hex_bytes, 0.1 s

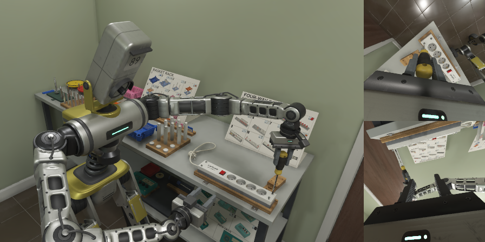R 119 647 721, 62 0 78, -78 1 62, 50. L 412 578 843, 0 100 0, -100 0 -2, 33. Base. Camera 793, 2 45 89, 100 -5 0

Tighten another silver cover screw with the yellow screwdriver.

8008008008008008008AE800800800801806907CAE800800800
